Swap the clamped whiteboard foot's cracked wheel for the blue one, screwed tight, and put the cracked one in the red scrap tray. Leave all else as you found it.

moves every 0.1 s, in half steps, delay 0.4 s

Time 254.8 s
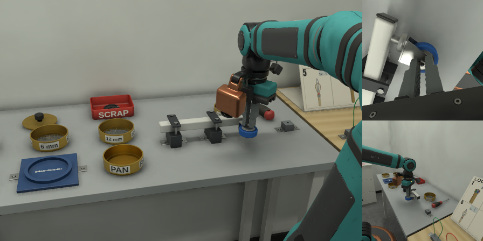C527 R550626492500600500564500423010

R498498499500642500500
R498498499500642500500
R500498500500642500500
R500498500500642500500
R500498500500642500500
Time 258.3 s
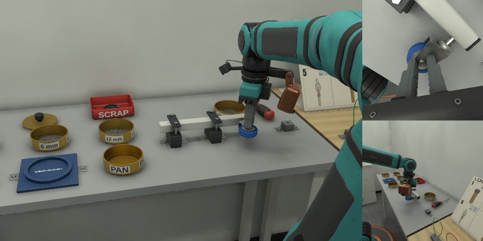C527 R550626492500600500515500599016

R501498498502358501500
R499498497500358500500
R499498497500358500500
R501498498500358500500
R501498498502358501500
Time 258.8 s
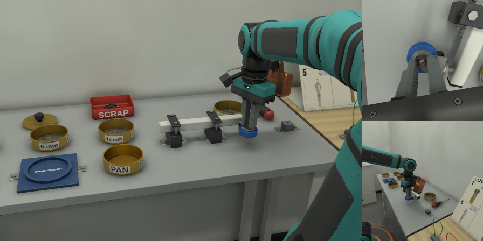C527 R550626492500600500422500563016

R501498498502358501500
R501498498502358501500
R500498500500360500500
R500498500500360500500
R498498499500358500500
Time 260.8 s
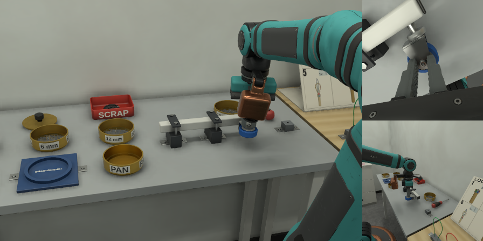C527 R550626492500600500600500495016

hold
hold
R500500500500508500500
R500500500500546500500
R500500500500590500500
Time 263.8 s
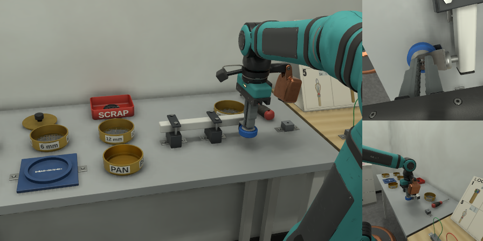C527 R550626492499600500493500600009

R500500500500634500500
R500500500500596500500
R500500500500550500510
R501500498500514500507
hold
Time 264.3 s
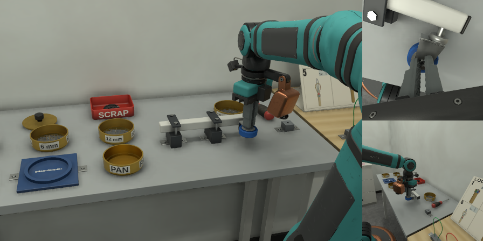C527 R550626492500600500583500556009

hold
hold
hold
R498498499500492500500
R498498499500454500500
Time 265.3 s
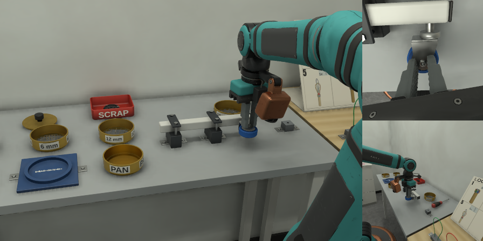C527 R550626492500600500583500556016

R499498497502358501500
R499498497502358501500
R501498498502358501500
R501498498500358500500
R501498498500358500500
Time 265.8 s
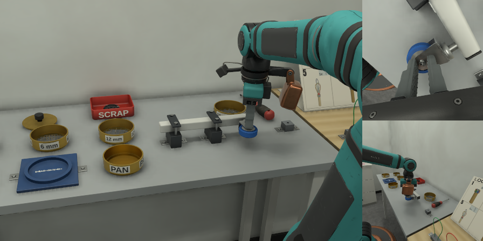C527 R550626492500600500494500600016

R501498498500358500500
R501498498502358501500
R501498498502358501500
R499498497502358501500
R498498499500358500500
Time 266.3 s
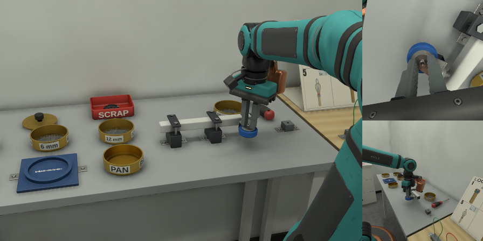C527 R550626492500600499411500545016

R498498499500360500500
R500498500500360500500
R501498498500360500500
R501498498500358500500
R501498498500358500500
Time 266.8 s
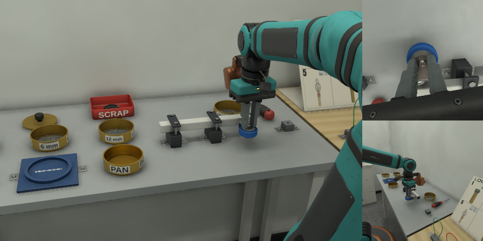C527 R550626492500600500417500445016

R501498498499358502500
R501498498499358502500
R501498498500358500500
R500498500500358500500
R498498499500358500500
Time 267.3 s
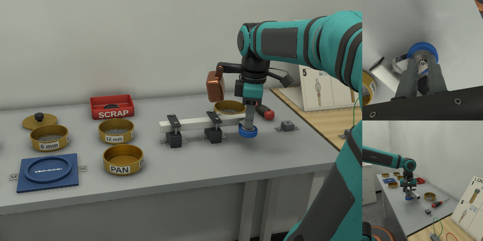C527 R550626492500600500505500400016

R498498499500358500500
R499498497500366500500
R501498498500406500500
R501498498500450500500
hold
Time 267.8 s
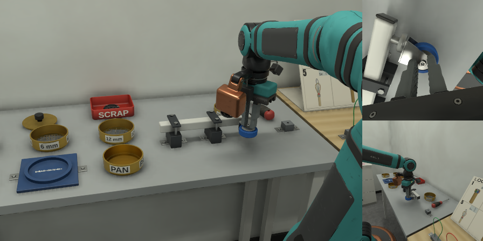C527 R550626492500600500589500455016

hold
hold
R501498498501500498484
hold
hold
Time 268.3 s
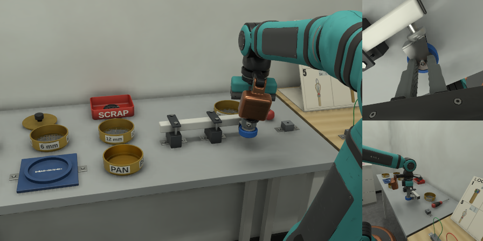C527 R550626492499600500600501496016

hold
R501498498500508500500
R499498497500544500500
R499498497500586500500
R499498497500620500500
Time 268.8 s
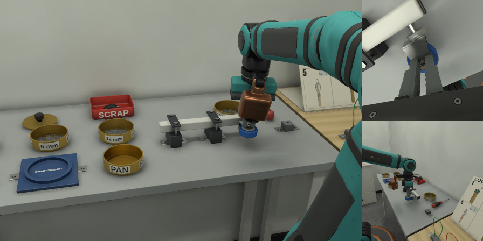C527 R550626492500600500600500496010

R499498497499630502500
R499498497499634502500
R499500497499632502500
R499498497500634500500
R499498497500632500500
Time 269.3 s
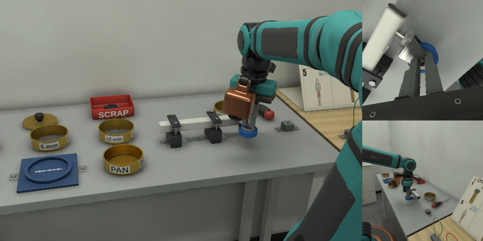C527 R550626492500600500581500441010

R498498499500634500500
R498500499502634501500
R498500499502634501500
R500500500503632499500
R500500500500632500500
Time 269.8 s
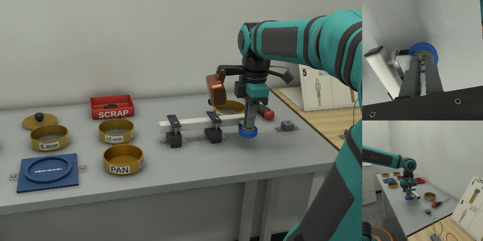C527 R550626492500600499496499400009

R500500500500632500500
R500500500500634500500
R500500500501634498500
R500500500501634498500
R500500500501632498500
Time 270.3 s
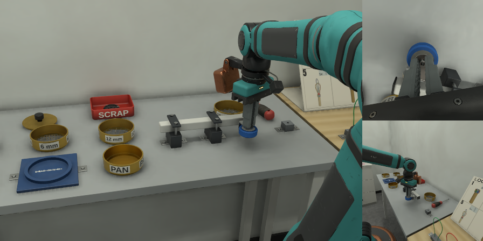C527 R550626492499600499414499448009

R500500500501632498500
R500500500501626498500
R500500500500590500500
R501500498500548500510
R501500498500516500509
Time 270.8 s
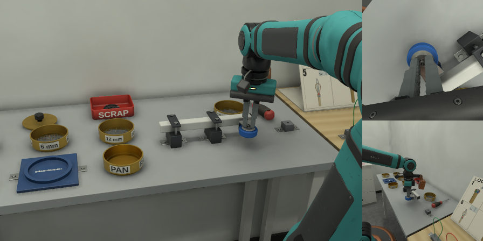C527 R550626492499600500409500543009

hold
hold
hold
hold
R500490500500498500500
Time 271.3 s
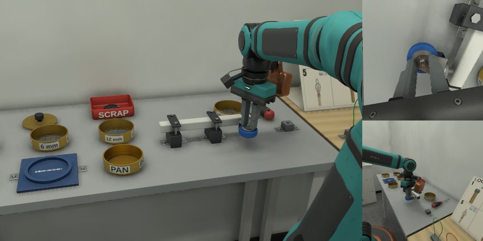C527 R551626492500600500434500575018

R502482501501496498540
R506474510505490498540
R512472520510482498531
R523476534515472497500
R529482544519464494500
R532488551522460493500
R533488553524458492500
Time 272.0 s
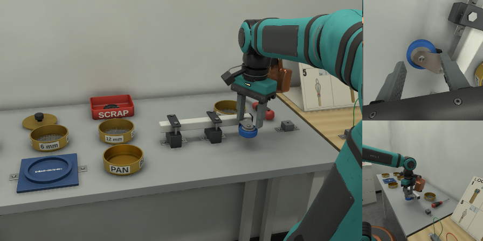C527 R551623494500600502430499571062

R533488553526458493500
R533488553526458493500
R533490553525458495500
R531494553525458495500
R531500553526458493500
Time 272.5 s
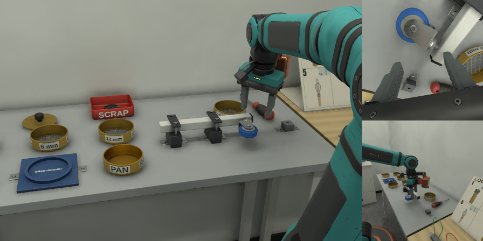C527 R558620504502598518413493548062

R531508553526458493500
R531512553524458492500
R531516553524458492500
R529518552524458492500
R529520552526458493500
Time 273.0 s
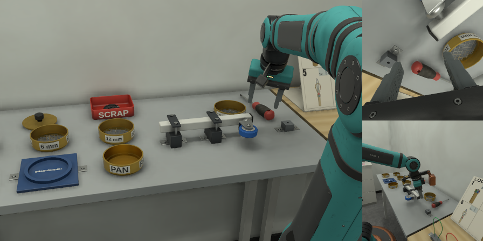C527 R564620516497594535402491517062

R530518550525458495500
R529516547523460494500
R524512540519466494500
R516510529514474496500
R510504516510484498500
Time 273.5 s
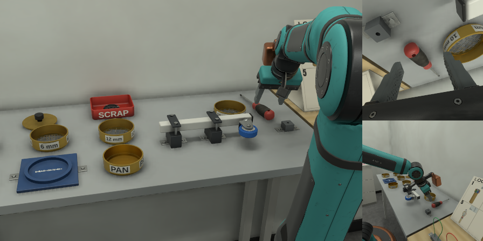C527 R571624528488587548401495484062

hold
hold
hold
hold
R495510504500500500494
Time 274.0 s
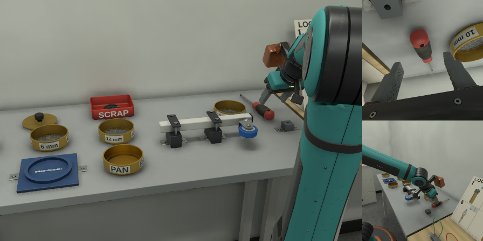C527 R574626534481582554406500467062

R493522514
R487544529500498500500
R483556541500496500500
R483560541
R486552535
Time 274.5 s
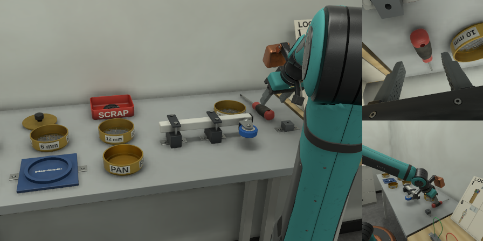C527 R574628535481582554406500467056

R490536524
R494522515
R496510507
hold
hold
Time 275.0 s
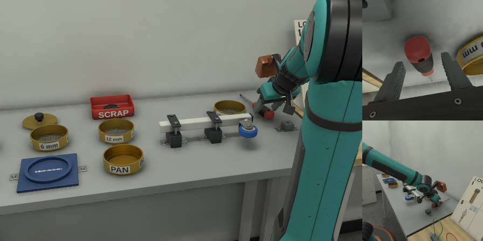C527 R571639543480582554406500465056

hold
R501498498500500500460
R501498498500500500460
R501498498500500500460
R499498497500500500490
R499496497500500500490
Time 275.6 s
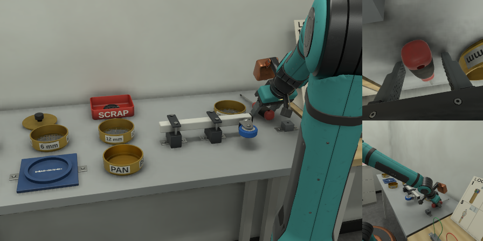C527 R570641544480582554406500465056

R499488497500500500490
R501476498
R502456496499498497500
R505442491498494495500
R512436481499488486500
R520440470496480478500
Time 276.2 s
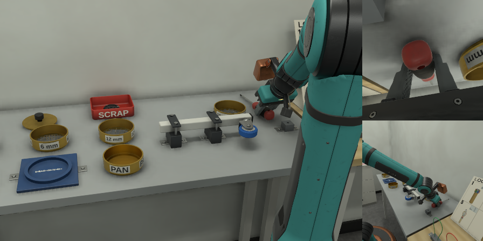C527 R570640544480582554406500465033

R526442464495474470500
R529444461493470467500
R528444460493468467500
R525446461492468464500
R522444462492468464500
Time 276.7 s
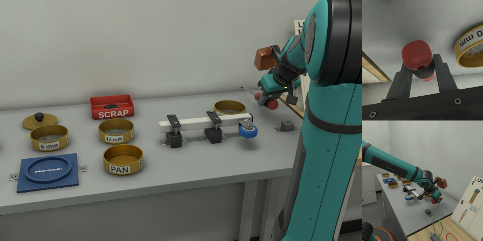C527 R572629540483585551410508457033

R520442463492468464500
R516442465494468465500
R511440465494468465500
R508442468494468465500
R505442469492468464500
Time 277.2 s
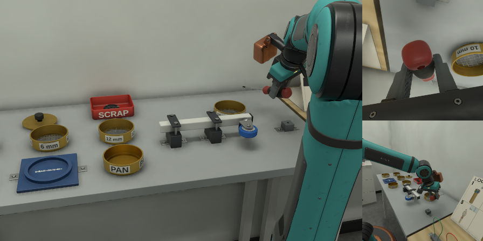C527 R578618532495590543427526437033

R502440470492468464500
R498442470492468464500
R495446470493468467500
R493450471493468467500
R488456471493468467500
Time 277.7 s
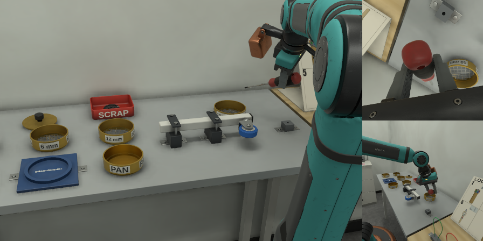C527 R580606526509592539453538421033

R486462470494470465500
R482466470494468465500
R477466470494468465500
R474466468492468464500
R471468469492468464500
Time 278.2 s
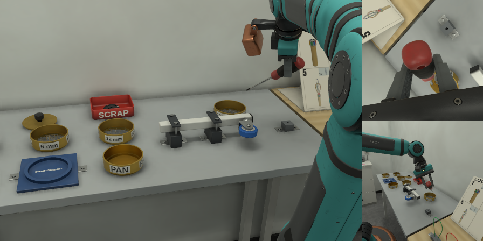C527 R579595520523590537483542411033

R468472467494468465500
R466474466494468465500
R462476464493468467500
R462478464491468466500
R459480462493468467500
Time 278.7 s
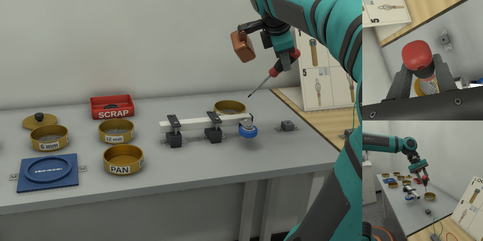C527 R574589514538584540516537408033

R457482462494468465500
R453484460494468465500
R453488457492468464500
R451490456491470466500
R453494457493470467500
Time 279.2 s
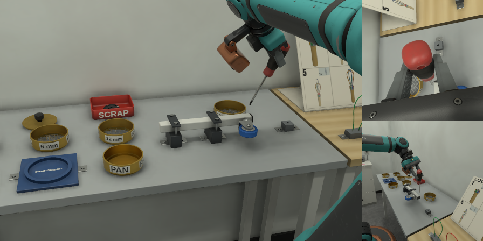C527 R566584506548575546545524414033

R460496463493476474500
R472498472497482480500
R483498484498490490500
hold
hold
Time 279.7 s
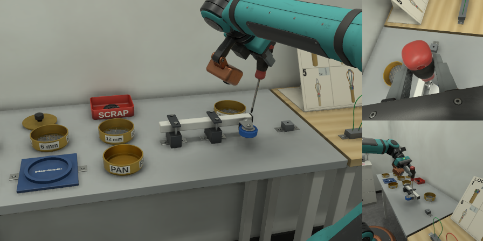C527 R556582497554564554568505427033

hold
hold
hold
R492510494497502501500
R488520489497504501500
R487522491
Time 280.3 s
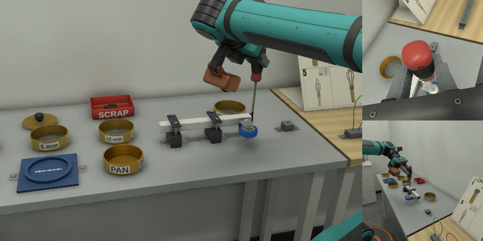C527 R553582495555561557572500431033

R494518495
R499512497
R501512498
R499512497
R498512499
R498512499
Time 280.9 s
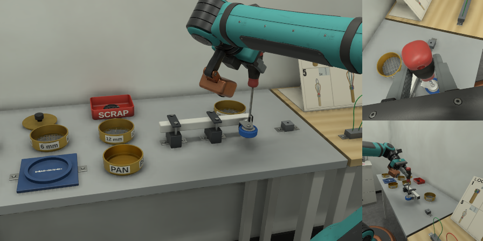C527 R552586494556562555571499430033

R498510499500502500500
R499508497500512500500
R501508498497526501500
R501508498497536501500
R501508498497540501500
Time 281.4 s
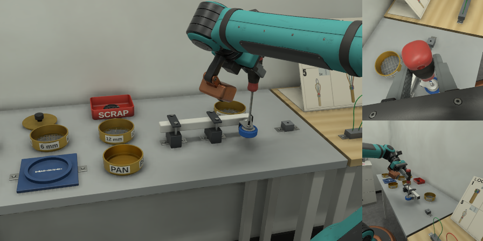C527 R552588494556562555571499429033

R502508496499540502500
R504508497499540502500
R504508497499542502500
R502508496499540502500
R502506496499532502500
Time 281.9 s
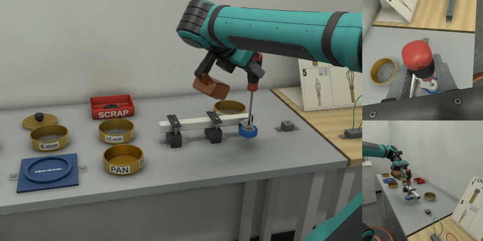C527 R552588493567561542554499416033

R502506496
hold
hold
R504500497
R504494497497504501500
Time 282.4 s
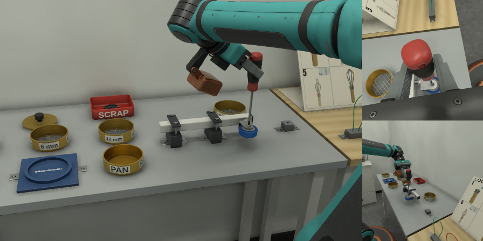C527 R551588493574562528536499407034

R505482498497502501500
R508470497500498500500
R510460498
R510452498
hold
R504490502
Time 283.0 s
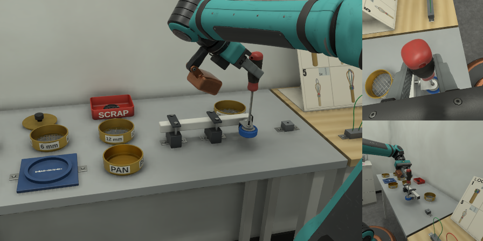C527 R552589494573563527536499407033

hold
hold
R506498505503504504500
R514498512504508509500
R527500526509516518500
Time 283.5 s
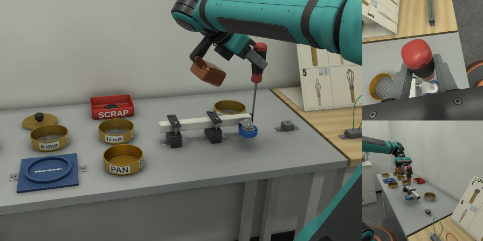C527 R554583494573562528537499407033

R538502536513522527500
R545504544515526533500
R547506545516528533500
R547510545518528534500
R545514544518530534500
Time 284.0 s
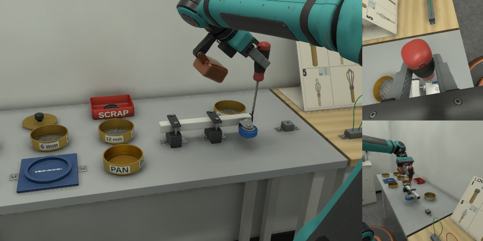C527 R557583498569567525529506404033

R540516544518530534500
R538518543516530533500
R535520541516528533500
R534522538518528534500
R530524538518530534500
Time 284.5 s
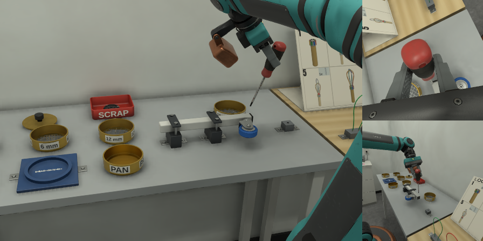C527 R567586507555581520504521402033

R529526540518530534500
R524530540515530535500
R522534536517528536500
R517540532518528534500
R514548530518530534500
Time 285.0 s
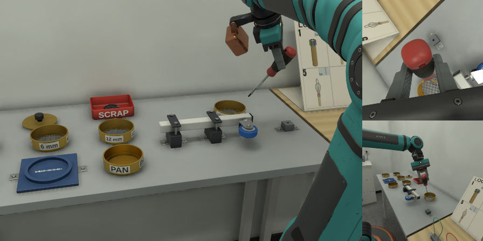C527 R574591516538590520476530408033

R510552528516530533500
R506556528516530533500
R502556526516528533500
R499556529518530534500
R496556529517530536500
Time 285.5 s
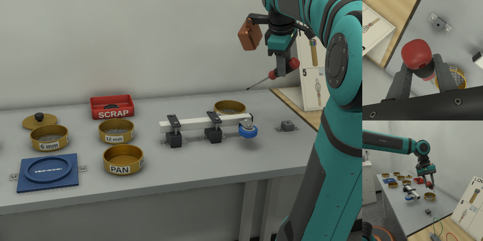C527 R578600524519595525449531420033

R492558532517530536500
R488558532517528536500
R484558535516528533500
R483556536516530533500
R480556539516530533500
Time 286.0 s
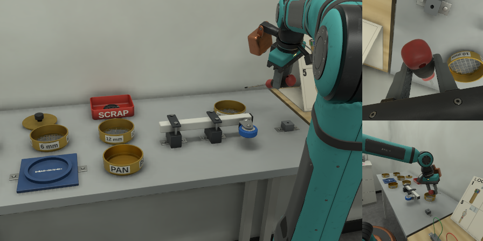C527 R577613531501594534426524437033

R478556538516530533500
R476556537515526531500
R481558528512520524500
R485560519510514516500
R491554509
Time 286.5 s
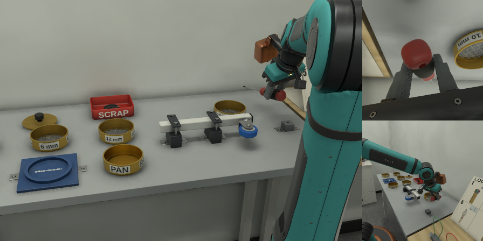C527 R574626539487588546410509457033

R496546503
R498530499502500501500
R499518497
hold
R499502497500500500510
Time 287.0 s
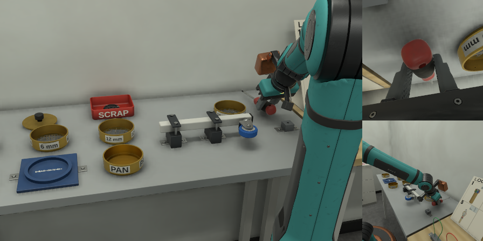C527 R571638543482583553406500467033

R501500498500500500507
hold
hold
hold
hold
